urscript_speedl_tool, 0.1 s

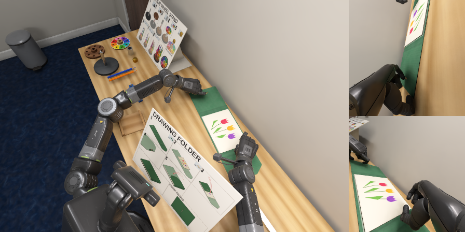R 274 845 408, 9 85 52, 46 -50 74, 6, tips 17 32 106, 18 62 108, 6 43 74, -10 40 66, -21 39 60. L 99 883 731, 29 85 43, -93 14 34, 29, tips 15 -17 107, 16 -78 107, 6 -43 74, -10 -40 66, -21 -39 60. Base. Camera 885, -2 84 55, 100 2 0

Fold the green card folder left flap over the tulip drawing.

speedl(in_tool([0.000, 0.000, 0.000, 0.00, 0.00, 0.00]), a=5) # right
rq_move(238) # right
set_thumb([0.000, 0.000, 0.000]) # right
set_index([0.000, 0.000, 0.000]) # right
set_middle([0.000, 0.000, 0.000]) # right
set_ring([0.000, 0.000, 0.000]) # right
set_little([0.000, 0.000, 0.000]) # right
speedl(in_tool([0.052, -0.010, -0.032, 0.09, 0.11, 0.19]), a=5) # left
rq_move(174) # left
set_thumb([0.000, 0.000, 0.000]) # left
set_index([0.000, 0.000, 0.000]) # left
set_middle([0.000, 0.000, 0.000]) # left
set_ring([0.000, 0.000, 0.000]) # left
set_little([0.000, 0.000, 0.000]) # left
set_base([0.000, 0.000, 0.00])
